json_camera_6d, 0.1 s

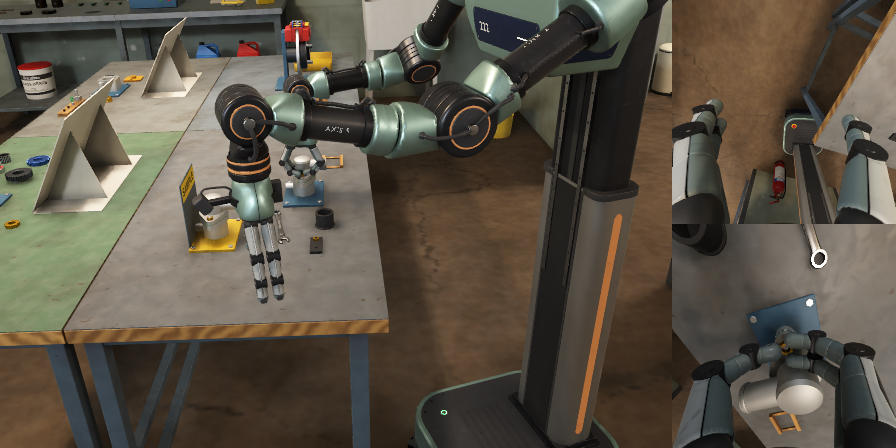R -90 -130 1700, 3 89 46, -97 -8 22, 2, tips 0 -11 129, 12 8 131, -12 9 131. L -114 62 946, 4 89 46, -30 -43 85, 126, tips 0 75 145, 12 -74 147, -12 -74 147. Base. Camera 745, -4 -89 -46
{"right": {"position": [-0.090, -0.130, 1.700], "rotation": [-0.231, 0.456, -0.860, -0.973, -0.083, 0.217], "gripper": 0.002, "thumb": [0.000, -0.011, 0.129], "index": [0.012, 0.008, 0.131], "middle": [-0.012, 0.009, 0.131]}, "left": {"position": [-0.114, 0.062, 0.946], "rotation": [-0.955, 0.171, -0.245, -0.295, -0.430, 0.853], "gripper": 0.126, "thumb": [0.000, 0.075, 0.145], "index": [0.012, -0.074, 0.147], "middle": [-0.012, -0.074, 0.147]}, "base": [0.000, 0.000, 0.000]}

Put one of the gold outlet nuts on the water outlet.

{"right": {"position": [-0.089, -0.129, 1.702], "rotation": [-0.232, 0.456, -0.859, -0.972, -0.080, 0.220], "gripper": 0.007, "thumb": [0.000, -0.014, 0.129], "index": [0.012, 0.012, 0.131], "middle": [-0.012, 0.012, 0.131]}, "left": {"position": [-0.114, 0.062, 0.946], "rotation": [-0.955, 0.171, -0.244, -0.295, -0.430, 0.853], "gripper": 0.126, "thumb": [0.000, 0.075, 0.145], "index": [0.012, -0.074, 0.147], "middle": [-0.012, -0.074, 0.147]}, "base": [0.000, 0.000, 0.000]}
